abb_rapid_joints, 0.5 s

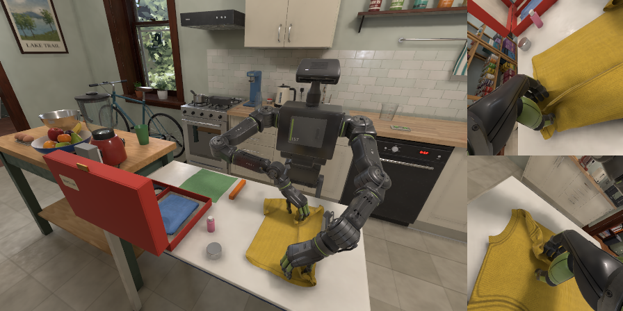R joints 69 31 -93 114 65 -46 4, 355 33 825, 0 4 -100, 15 99 4, 37, tips 15 21 124, 21 72 125, 4 73 125, -12 73 122, -27 75 110. L joints 70 12 -64 38 89 -70 -64, 622 81 822, 1 8 -100, -17 98 8, 36, tips 15 -21 124, 21 -73 125, 4 -72 125, -13 -73 122, -28 -75 109. Torso joints 393. Base. Camera 1120 65 1469, -82 -36 -45, -41 91 1
T_ROB_R: MoveAbsJ [69.4,31.4,-93.1,114.2,65.4,-45.9,4.2], vmax, fine, tool0;
T_ROB_R: g_MoveTo 36.6;
T_ROB_R: Set_thumb [15.3,21.0,124.2];
T_ROB_R: Set_index [20.7,72.3,125.1];
T_ROB_R: Set_middle [4.1,72.8,125.2];
T_ROB_R: Set_ring [-12.3,72.7,121.6];
T_ROB_R: Set_little [-27.2,74.7,109.5];
T_ROB_L: MoveAbsJ [69.8,11.8,-63.8,38.2,89.2,-69.8,-63.7], vmax, fine, tool0;
T_ROB_L: g_MoveTo 36.1;
T_ROB_L: Set_thumb [14.9,-21.2,124.4];
T_ROB_L: Set_index [21.3,-72.7,125.1];
T_ROB_L: Set_middle [4.1,-72.0,125.2];
T_ROB_L: Set_ring [-12.8,-72.6,121.7];
T_ROB_L: Set_little [-27.7,-74.9,109.4];
Set_torso [392.8];
Set_base [0.0,0.0,0.0];

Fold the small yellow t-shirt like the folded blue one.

T_ROB_R: MoveAbsJ [70.9,33.6,-93.8,116.1,67.5,-48.5,2.5], vmax, fine, tool0;
T_ROB_R: Set_thumb [15.3,20.7,124.6];
T_ROB_R: Set_index [20.6,72.0,125.1];
T_ROB_R: Set_middle [4.1,73.3,125.4];
T_ROB_R: Set_ring [-12.8,72.2,121.7];
T_ROB_R: Set_little [-27.2,74.9,109.5];
T_ROB_L: MoveAbsJ [70.8,7.0,-61.9,29.9,90.9,-70.0,-69.0], vmax, fine, tool0;
T_ROB_L: g_MoveTo 36.3;
T_ROB_L: Set_thumb [14.8,-21.5,124.4];
T_ROB_L: Set_index [21.3,-72.8,125.1];
T_ROB_L: Set_middle [4.1,-71.9,125.3];
T_ROB_L: Set_ring [-12.6,-73.2,122.1];
T_ROB_L: Set_little [-27.3,-75.0,109.6];
Set_base [-0.1,-0.1,0.0];
